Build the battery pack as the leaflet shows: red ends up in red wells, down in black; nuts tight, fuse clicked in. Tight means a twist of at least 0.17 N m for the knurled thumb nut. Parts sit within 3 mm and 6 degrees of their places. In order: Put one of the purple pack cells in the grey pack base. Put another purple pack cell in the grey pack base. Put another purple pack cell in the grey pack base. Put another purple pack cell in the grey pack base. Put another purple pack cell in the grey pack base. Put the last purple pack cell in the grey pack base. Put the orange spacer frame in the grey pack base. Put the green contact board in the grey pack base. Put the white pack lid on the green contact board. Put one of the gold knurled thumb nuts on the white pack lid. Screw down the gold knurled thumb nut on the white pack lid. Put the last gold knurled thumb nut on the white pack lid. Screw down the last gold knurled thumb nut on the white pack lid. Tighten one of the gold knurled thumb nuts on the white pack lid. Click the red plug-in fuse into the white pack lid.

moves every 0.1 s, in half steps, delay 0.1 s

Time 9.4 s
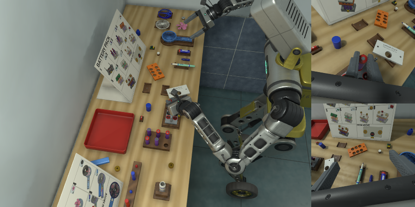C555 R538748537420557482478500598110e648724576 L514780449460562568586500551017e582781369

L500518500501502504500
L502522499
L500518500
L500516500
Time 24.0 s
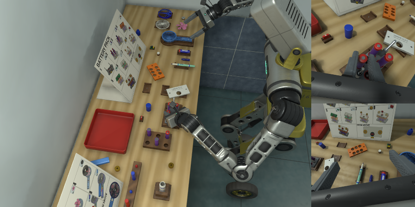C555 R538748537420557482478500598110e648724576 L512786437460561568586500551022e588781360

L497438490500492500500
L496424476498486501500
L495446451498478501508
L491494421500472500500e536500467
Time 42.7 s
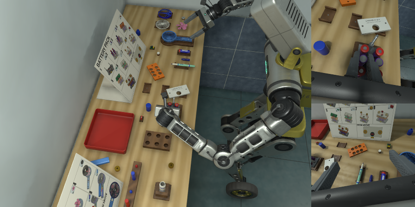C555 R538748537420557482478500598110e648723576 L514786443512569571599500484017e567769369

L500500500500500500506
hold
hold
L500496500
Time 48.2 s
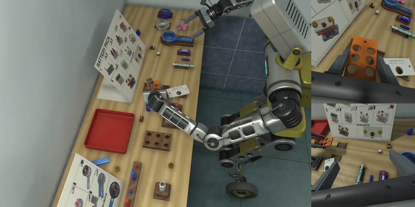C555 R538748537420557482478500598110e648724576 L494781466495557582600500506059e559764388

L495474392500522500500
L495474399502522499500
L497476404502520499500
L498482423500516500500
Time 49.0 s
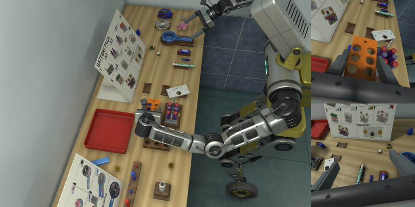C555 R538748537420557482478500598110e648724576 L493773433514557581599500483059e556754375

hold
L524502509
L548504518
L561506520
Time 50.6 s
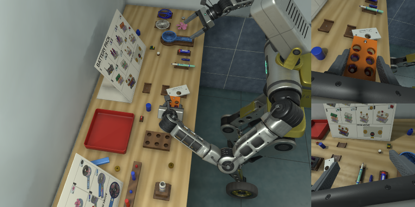C555 R538748537420557482478500598110e648724576 L518780442513558581599500484059e571771366

L500530500
L500524500
L500516500
L500508500
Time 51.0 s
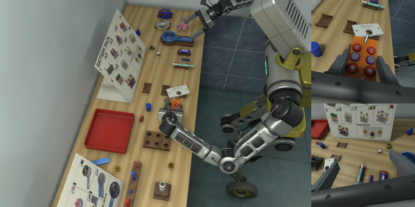C555 R538748537420557482478500598110e648724576 L518786442513557581599500484059e573773366

hold
hold
L500504500500500500515
L500504500500500500513
hold
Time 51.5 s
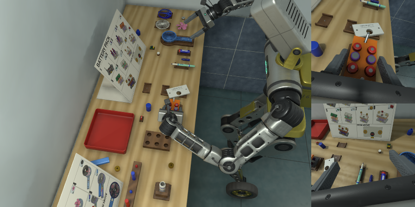C555 R539748537420557482478500598110e648724576 L518786442513558581599500484073e573773366

hold
L500484500498498501500
L498456501498494501500
L497440484498484501500
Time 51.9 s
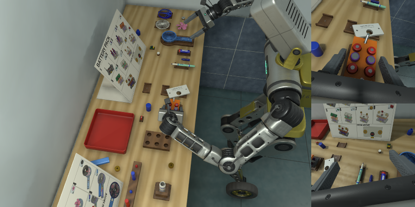C555 R538748537420557482478500598110e648724576 L518784442512558580599500485072e573773366

L493442454498472501500
L491456425498466501500e534494443
L490472404497464499500e547496437
L493486393497464499500
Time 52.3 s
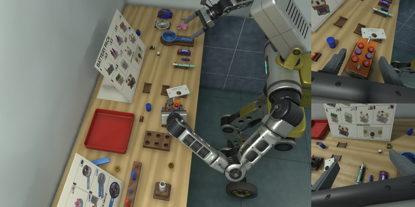C555 R538748537420557482478500598110e648724576 L516774433497559581600501503072e576770357

L492492389497466499500
L492494389497468499500
L492496389497468499500e559484447
L492496389497468499500e559486456
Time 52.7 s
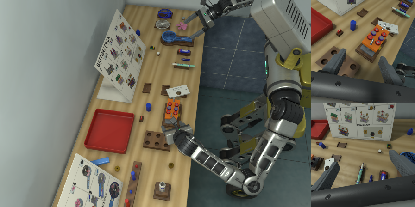C555 R538748537420557482478500598110e648724576 L515771406475561575595500532072e589767342

L492498389497468499500e557484463
L491500387497468499500e553486468
L493500387497468499500e549490476
L493500387497468499472
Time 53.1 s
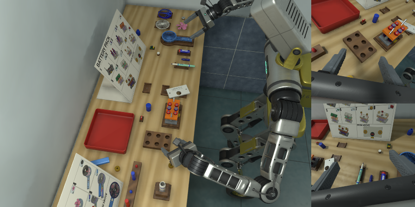C555 R538748537420557482478500598110e648724576 L513770384460562567586500551072e601764334

L493502387497468499500
L493504387497468497500
L492502385497466497500
L494502384497466499500
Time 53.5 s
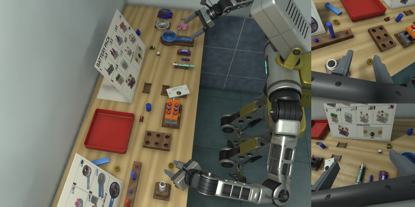C555 R538748537420557482478500598110e648724576 L512771359446564555571500570044e609762331

L494504384497468499500
L495506386499468496500
L495506386499466496500e501494496
L494506384497466499500
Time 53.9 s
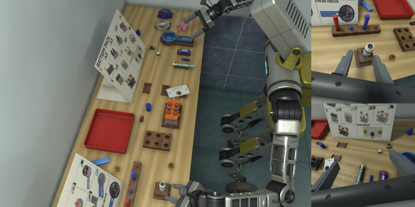C555 R538748537420557482478500598110e648724576 L511771334435565539552500586044e613760329

L496506384497466499500
L496508384499464496500
L497512385499464496500
L497514392497466497500
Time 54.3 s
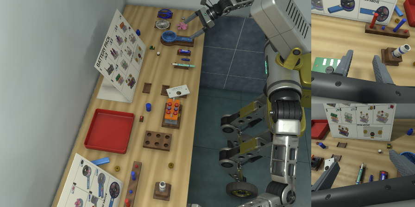C555 R539748537420557482478500598110e648724576 L510773306428567519525500597044e612757328

L497520400499466496500
L498522423499472498500
L499522452497480499500
L499518477497488499500
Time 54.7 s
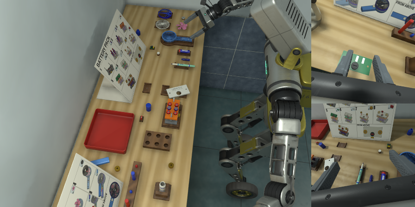C555 R538748537420557482478500598110e648724576 L510777287427568502503500600044e609753326

L499510492500494500500
hold
hold
hold
R500504500 L500504500e497510503
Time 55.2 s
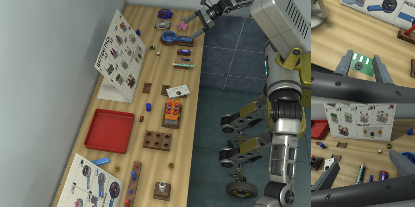C555 R538748537420557482478500598110e648724576 L510779285427568499499500600044e608753326

R500518500e500518500 L500518500e497522503
R500534500e500532500 L499534503e498534501
R500546500e500542500 L498546501e500542500
R500550500e500546500 L500550500e500546500
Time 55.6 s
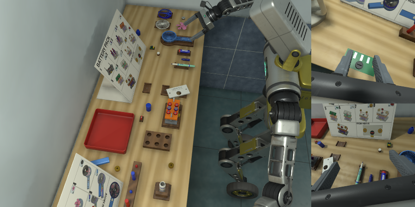C555 R538752537420557482478500598110e648727576 L510783285427569499499500600044e608758326

R500546500e500544500 L500544500e500544500
R500534500e500540500 L500532500e500540500
R500518500e498524501 L500516500e499524498
hold
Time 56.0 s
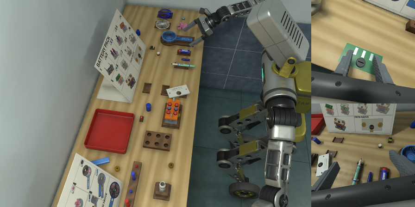C555 R539761537420557482478500598110e648737576 L510792285427568499499500600044e608767327

hold
R500500500
hold
L500504500
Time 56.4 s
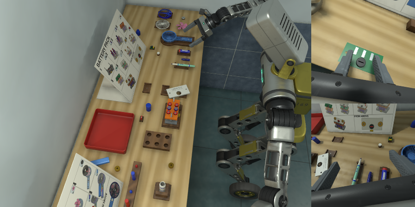C555 R538762537420557482478500598110e648738576 L510793285427568499499500600044e608768326

L500518500
L501534502
L501540502
L500534500501500502500
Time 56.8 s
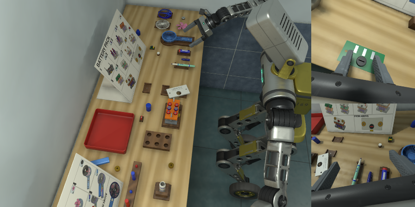C555 R538762537420557482478500598110e648738576 L510795285427569499499500600044e608769327

L500520500
hold
hold
L500500500500500500471
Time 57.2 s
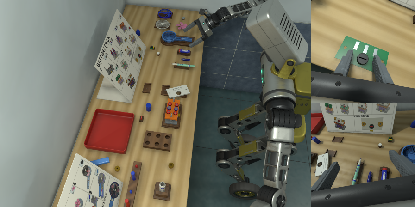C555 R538762537420557482478500598110e648738576 L510801285427568499499500600044e608771328

hold
hold
hold
L500498500
L497480505
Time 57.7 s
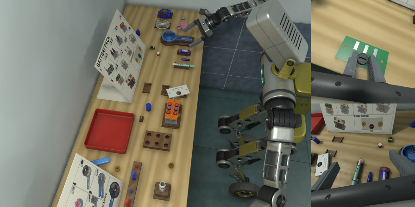C555 R538762537420557482478500598110e648738576 L510801285427568499499500600024e608771328

L493452511
L486424521
L482408529
L481402538e490468489
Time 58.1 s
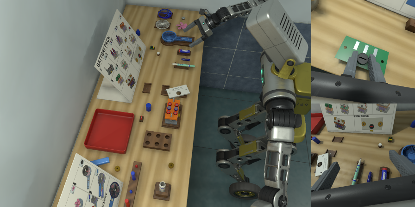C555 R538762537420557482478500598110e648738576 L509792288427568499499500600024e608768326

L484406547
L490424566
L499446587
L505466599
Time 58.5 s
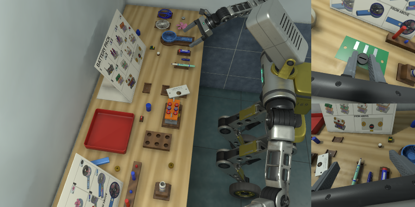C555 R538762537420557482478500598110e648738576 L505772298427568499499500600024e607762324

L507478605
L510488608
L512492608
L513496607
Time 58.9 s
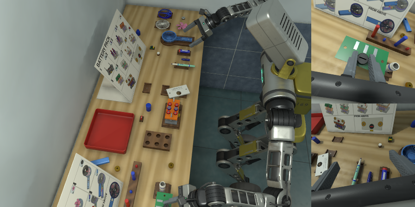C555 R538762537420557482478500598110e648738576 L506767318426568499499500600024e610765325

L513500607
L516504608
L516504608
L513504607
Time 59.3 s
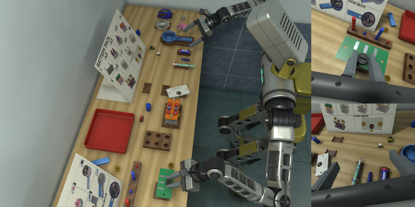C555 R538762537420557482478500598110e648738576 L509766341426568499499500600024e609765325

L513506607
L514506596
L513508580e464460499
L513508573501500497500e451514518
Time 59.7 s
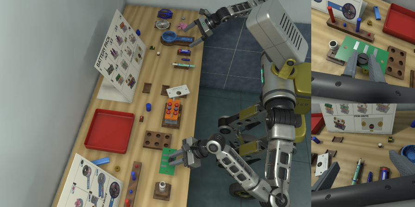C555 R538762537420557482478500598110e648738576 L513767367426568499499500600024e604755323

L512510584e431550539
L514512601e418562558
L516512608
L518512608e416548578
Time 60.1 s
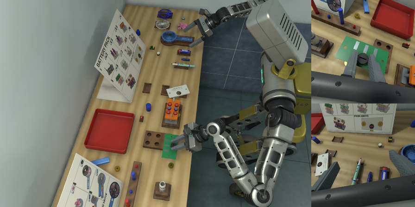C555 R538762537420557482478499598110e648738576 L516770386427568499499500600024e590763330

L515512600e423516567
L514510590e432492556
L511508568500502500500e450482539
L508508546e468484525
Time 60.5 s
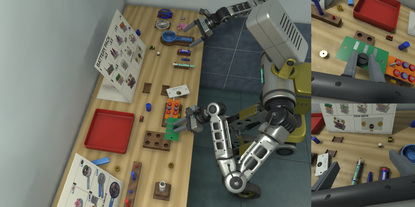C555 R538762537420557482478500598110e648738576 L519772407427568499499500600024e572768345

L505504522e485490513
L502502506e497496503
hold
L500500500
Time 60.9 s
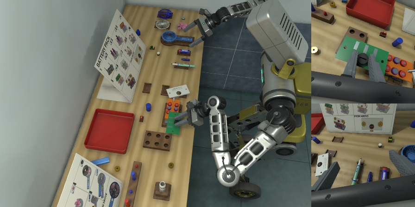C555 R538762537420557482478500598110e648738576 L520773414427568500499500600024e568765349

L499500504
L499500523e481490519
L500502546e464478537
L499504563e455474548
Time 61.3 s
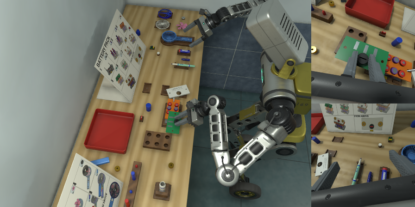C555 R538762537420557482478500598110e648738576 L520773416427568500500500600024e566765350

L499504570501500502500e454468559
L500504571e456468560
L501504569e461464563
L500502559e470466550
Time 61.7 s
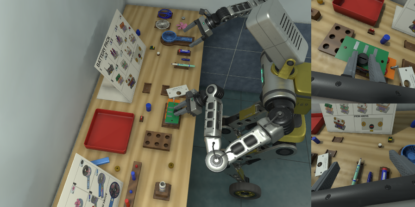C555 R538762537420557482478499598110e648738576 L520774428426568499499500600024e556758362

L500502544e479468538
L501506523e489480518
L500510506e497488503
L500512500e500492494
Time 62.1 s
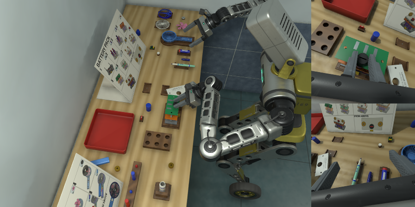C555 R538762537420557482478500598110e648738576 L520775440426568499499500600024e551752370

L500514500e500492494
L500520500e501494496
L500526500e500494500
L500522500e499494498
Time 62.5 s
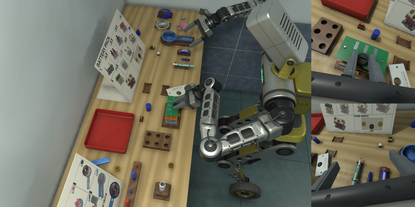C555 R538762537420557482478500598110e648738576 L520778440426568500500500600024e551750369

L500514500e499494498
L499506498e501496496
Le500496500
L500502500
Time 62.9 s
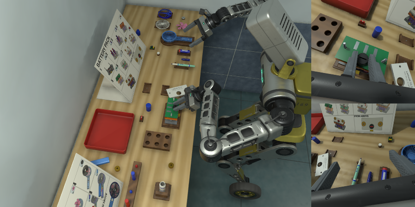C555 R538762537420557482478500598110e648738576 L520782440426568500499500600024e551749368

hold
hold
hold
hold
Re500508500 Le502500499
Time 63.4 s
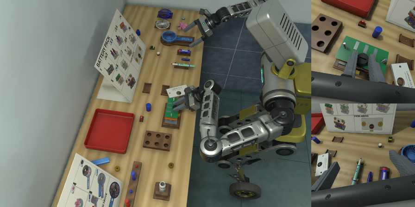C555 R538762537420557482478500598110e648738576 L520782440426568500500500600024e551749368

hold
Re498512501 Le502500499
hold
Re499514498
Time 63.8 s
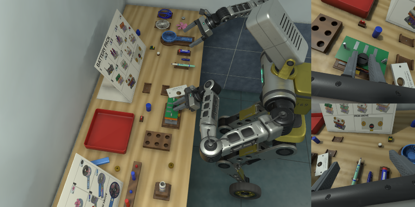C555 R538762537420557482478500598110e648739576 L520782440426568500500500600024e551749368

Re497522499
Re497526499
Re495530497
Re492540496
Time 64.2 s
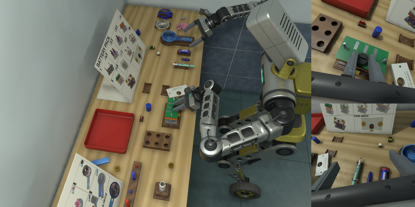C555 R539762537420557482478500598110e647743576 L520782440426568500500500600024e551749368

Re489554493
Re484564488
Re480570483
Re476572478
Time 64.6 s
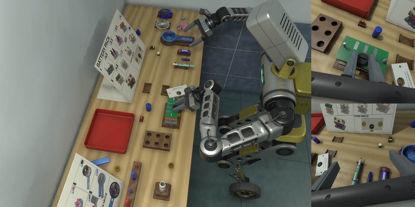C555 R539762537420557482478500598110e645755574 L520782440426568500500500600024e551749368

Re471572474
Re473560475
hold
hold
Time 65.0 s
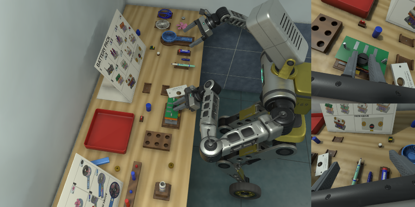C555 R538762537420557482478500598110e639769569 L520782440426568500500500600024e551749368

hold
L500502500500500500515
L500502500500500500511
hold
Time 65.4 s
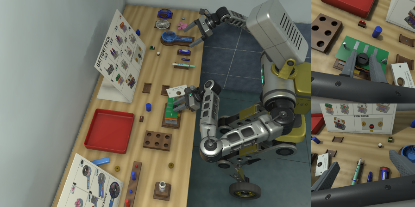C555 R538762537420557482478500598110e639770569 L520782440426567500500500600038e551749368

hold
R497506490 L500490500
R491516467501500497500 L500468500500504500500e497468497
R487526441502498493500 L498452486501512502500e505450471
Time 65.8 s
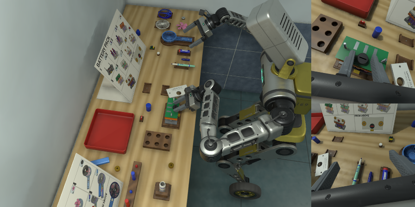C555 R538763536420557482478500598110e639770569 L520780440426568500500500600035e551749369

R484536419501498491500 L493454452500520506500e529458421
R480542406501496491500 L488462424500526506500
R479544402501496491500 L489470413502528506500
R479544404501498491470 L491474413502528506500
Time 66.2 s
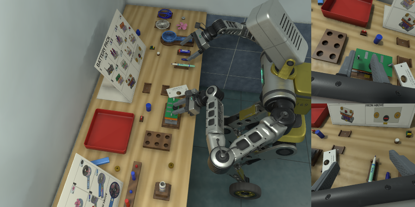C555 R534771518424563482476499597110e627774566 L518771428425565512516500599035e557740353

R479546404501498491500 L490476411502528506500
R479546404503496491500 L490478409502526506500
R479544404503496491500 L490480411502526506500
R481542407501498491500 L491482415502526506500
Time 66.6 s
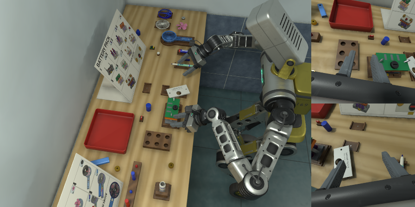C555 R530781497429568482474499597080e610782554 L516766409426561528535500594035e581738329

R481540416501498491500 L492482423504524505500
R484534430502498493500 L492484437504518505500
R490524449501498496500 L494488456501512504500
R495514470 L496492474501508502500
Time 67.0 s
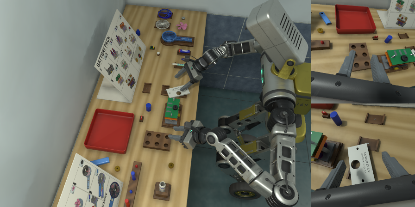C555 R526789479434573482473499596080e599787540 L515762394429558540549500587035e603736320

R497506490499498498500 L499496490501504502500
L499500498
R500500500500500500500
hold
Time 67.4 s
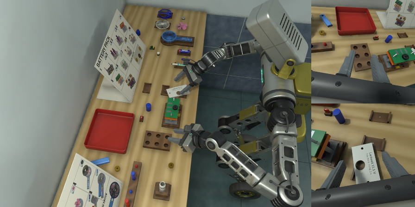C555 R526790477435573481472500596080e597788538 L514762391430557543552500586035e606736319

hold
hold
R500520500
R499540498e525518498
R499544498
